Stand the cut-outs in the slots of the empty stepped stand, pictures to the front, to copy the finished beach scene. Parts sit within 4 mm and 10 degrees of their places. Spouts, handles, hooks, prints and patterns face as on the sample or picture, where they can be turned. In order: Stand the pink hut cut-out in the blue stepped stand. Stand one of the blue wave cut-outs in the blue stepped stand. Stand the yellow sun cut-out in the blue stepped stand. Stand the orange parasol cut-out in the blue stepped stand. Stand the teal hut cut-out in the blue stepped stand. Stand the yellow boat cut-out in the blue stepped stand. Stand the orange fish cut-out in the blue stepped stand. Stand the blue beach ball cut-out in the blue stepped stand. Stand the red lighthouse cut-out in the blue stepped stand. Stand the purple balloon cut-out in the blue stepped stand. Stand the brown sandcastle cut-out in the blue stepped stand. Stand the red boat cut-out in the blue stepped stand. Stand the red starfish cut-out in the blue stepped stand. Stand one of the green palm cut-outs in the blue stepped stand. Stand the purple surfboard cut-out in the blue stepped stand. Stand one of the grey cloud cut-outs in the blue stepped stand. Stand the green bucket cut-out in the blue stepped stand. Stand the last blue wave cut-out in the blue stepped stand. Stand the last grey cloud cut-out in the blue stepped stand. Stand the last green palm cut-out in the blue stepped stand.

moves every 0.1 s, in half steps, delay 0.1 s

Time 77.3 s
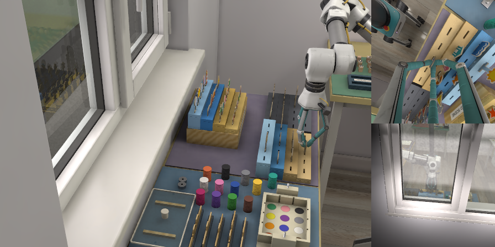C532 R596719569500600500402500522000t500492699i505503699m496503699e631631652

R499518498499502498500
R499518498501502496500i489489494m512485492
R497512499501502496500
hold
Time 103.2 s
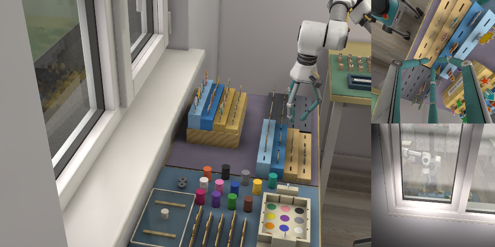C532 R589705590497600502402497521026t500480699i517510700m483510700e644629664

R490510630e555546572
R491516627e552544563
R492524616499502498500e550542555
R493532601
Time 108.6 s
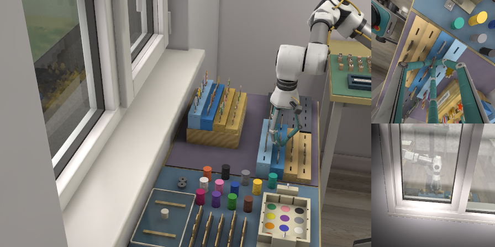C532 R573714562500600500402500521000t500492699i505503699m496503699e623632638

hold
R501500497502500499500i488488493m513486492
hold
hold
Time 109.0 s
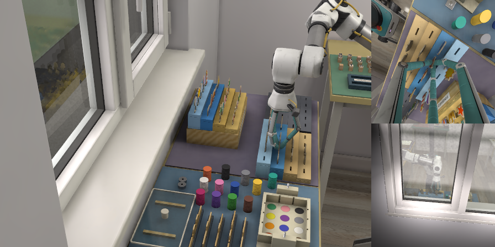C532 R572716562503600501402503521000t500492699i505503699m496503699e622633637

Rt500497499i503502499m497502499
hold
Rt500497499i503502499m497502499
Rt500497499i504502499m496502499
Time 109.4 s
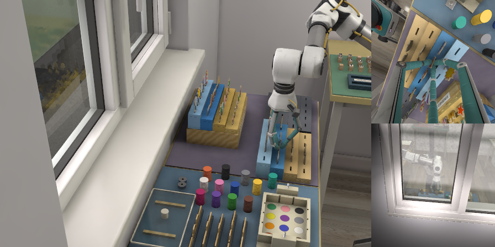C532 R572716562503600501402503521004t500489699i506504698m494504698e621633637

Rt500495500i506503500m494503500
Rt500493501i507504502m493504502
Rt500494501i507504502m493504502
hold
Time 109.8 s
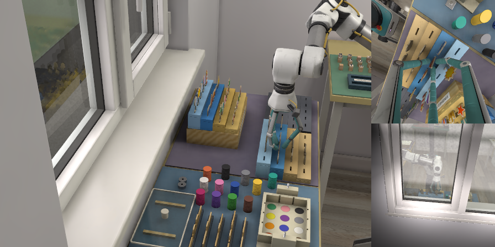C532 R572716562503600501402503521018t500483699i513508698m487507698e621633637

hold
hold
hold
R497478499
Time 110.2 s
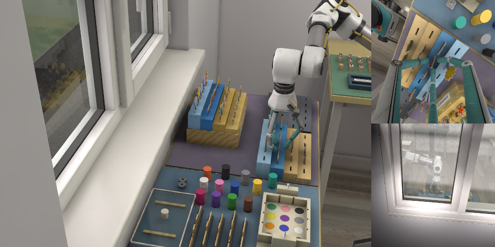C532 R572716562503600501402503521027t500480699i517510699m483510699e622633637

R496458501
R498442507
R504440518
R511450547e527486537
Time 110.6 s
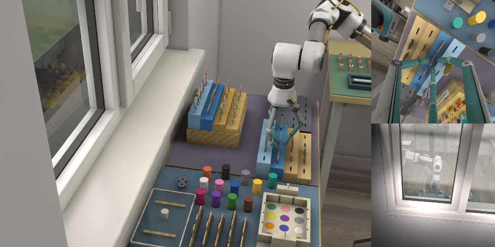C532 R572711563503600501402503521027t500480699i517510699m483510699e622631637

R519464576e539488561
R525476603499500503500
R530482617
R530488625
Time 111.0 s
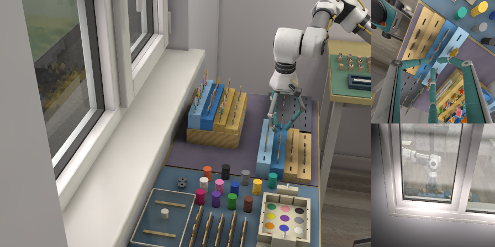C532 R574704574503600501402502521027t500480699i517510699m483510699e629629646

R530492625e565518596
R530496625e567518588
R532496622
R532500622501500502500
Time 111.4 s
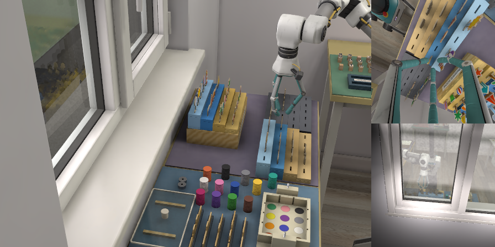C532 R579703596501600500402501521027t500480699i517510699m483510699e640631663

R530506625
R530514623e573540575
R529522621e573542569
R529534615e571546563
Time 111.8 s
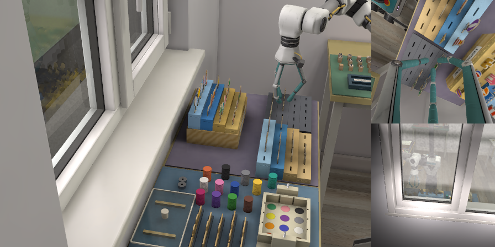C532 R584704618500600500402500521027t500480699i517510699m483510699e653637678

R525546603501502502500e562550555
R521562577
R512568549
R507564521502500499500
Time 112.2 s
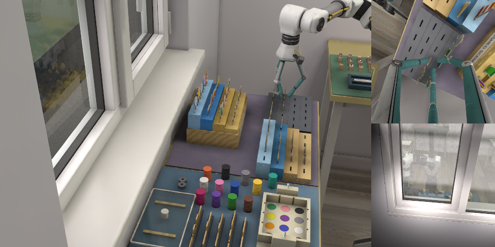C532 R588711636500600499402500522027t500480699i517510699m483510699e665644687

R502552506
R502532499
hold
hold
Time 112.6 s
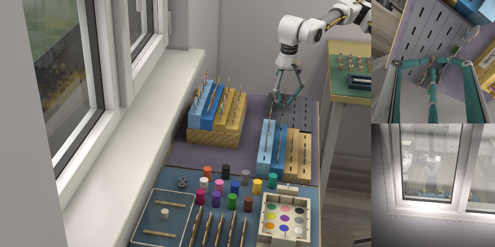C532 R589722639500600500402500522027t500480699i517510699m483510699e666649690

hold
R503502497t500502500i499499500m502499500
R508506498t500504500i497498500m504498500
Rm504498500
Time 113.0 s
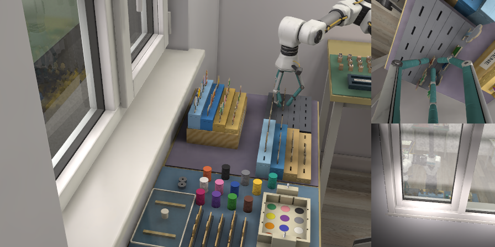C532 R589722639500600500402500522025t500481699i516510699m484509699e666650690

Rt500504500i497498500m504498500
Rt500504500i497498500m504498500
Rt500504500i497498500m504498500
R501492497t500504500i497498500m504498500
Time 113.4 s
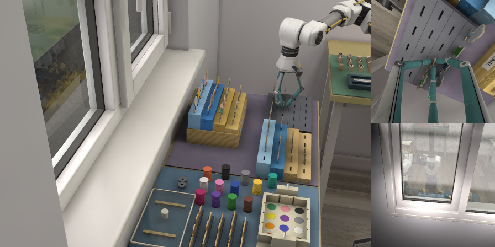C532 R590723639500600500402500522014t500487699i512507699m489506699e667650690

R501484497t500504500i497498500m504498500
R500464494t500504500i497498500m504497500
R500442487t500504500i496498500m504497500e499476490
R501422464t500499500m499500500e491458480
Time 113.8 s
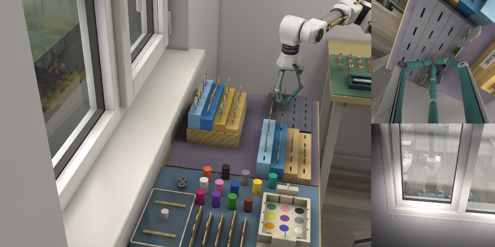C532 R590720639500600500402500522005t500491700i509505699m494504700e667649690

R502414436i496498500
R503420406i496497500
R502434386i496497500
R503452373t500504499i497498498m504497498e442454445
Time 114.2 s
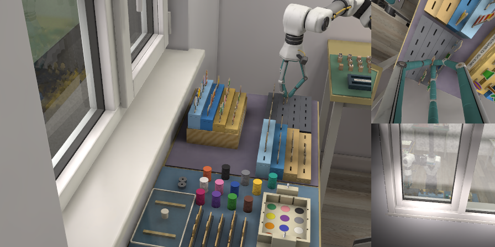C532 R590706628500600500402500522004t500489700i505503700m492505700e663641685

R501468367t500509496i492495495m511493495e440454440
R502480365t500514495i486491493m517490493e441456435
R502490365t500513495i485491493m516490493
R504496364
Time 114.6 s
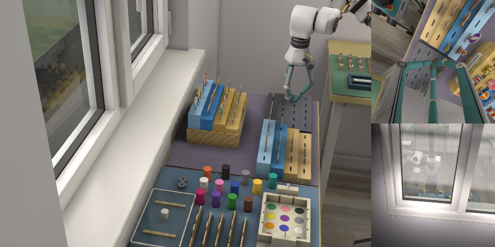C532 R590701606500600501402500522000t500492698i504503698m495503698e653632674

R502498365m515491493
R502498365e440474419
R502500365e442474412
R502506365e443480409
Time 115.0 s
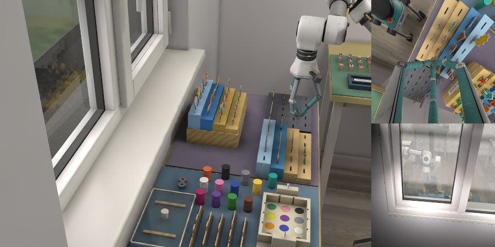C532 R590701583500600501402500522000t500492698i504503698m495503698e642626660

R504514364e444486405
R503526367e444496405
R503538373e446504406
R502552392e450514419
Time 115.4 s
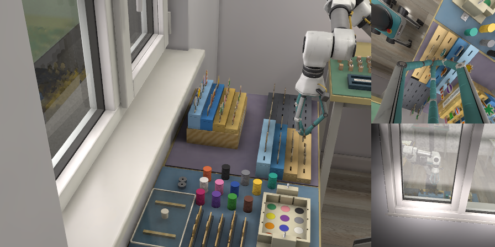C532 R590704560500600501402500522000t500492698i504503698m495503698e632622643

R502564415e456522437
R502564447e469522462
R502556474
R501538491
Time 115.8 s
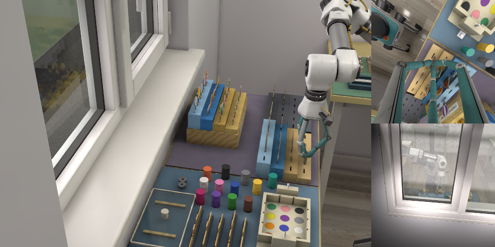C532 R590715546500600501402500522000t500492698i504503698m495503698e625624630

R501522497
hold
R502502499
hold
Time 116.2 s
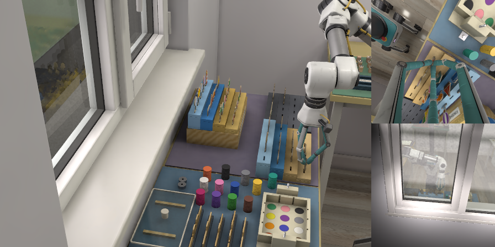C532 R591719546500600500402500522000t500492698i504503698m495503698e623626629

hold
hold
R499500498
R499504498
R500510500
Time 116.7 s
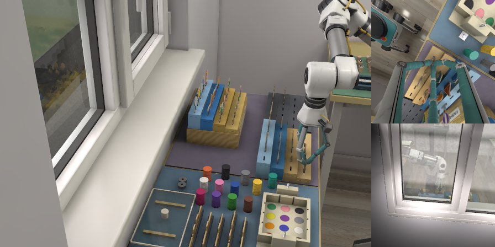C532 R590719546500600500402500522000t500492698i504503698m495503698e623626629

R502514499498500501500
R502518499497504503500
R503518501493508504500
hold
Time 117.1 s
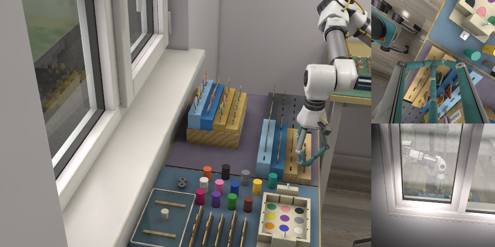C532 R590722546499600499403499523000t500492698i504503698m495503698e623627630

hold
hold
hold
Rt500497499i504502500m495502500
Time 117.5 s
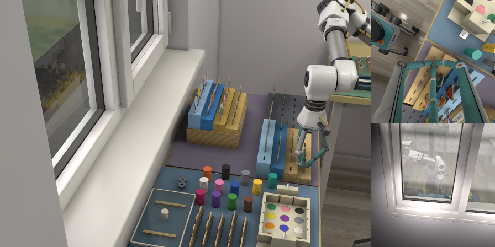C532 R590723546498600497403499525000t500492698i504503698m495503698e623628632

hold
Rt500497499i505502500m495502500
Rt500496500i505502501m494503501
Rt500493501i506503501m494504501
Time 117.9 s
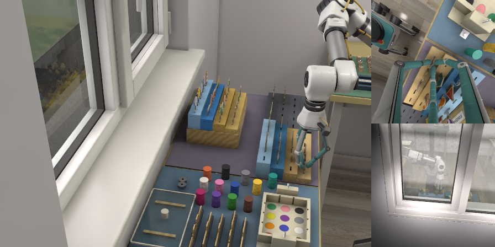C532 R590723547498600497403499525009t500488697i508505698m490506698e623628632

Rt500494502i506503501m494504501
Rt500496502i505503501
Rt500498501i504503500
Ri503502500
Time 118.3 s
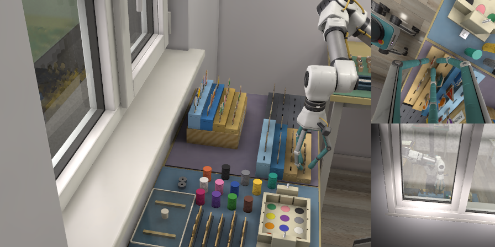C532 R590723546498600497403499525024t500481699i515509700m484510699e623628632

Rm499500500
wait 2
R497478499
R496456501
R497436516
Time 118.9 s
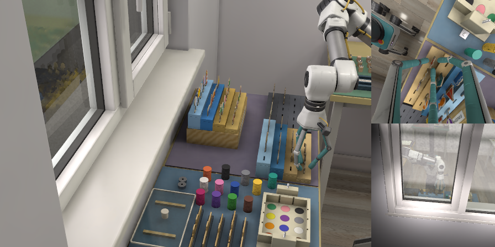C532 R590723546498600497403499525027t500480699i517510700m483510700e623628632

R500430534
R501434567e541482560
R503442594
R504456614
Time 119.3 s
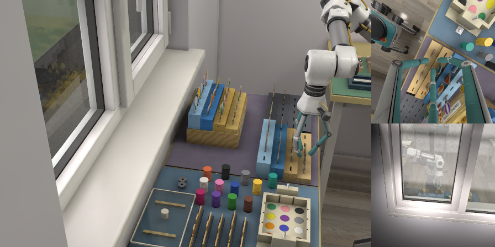C532 R590712552498600497403499525027t500480699i517510700m483510700e628624637

R505468625502498499500
R504482627e554518594
R504490627504498499500
R504494627504498499500
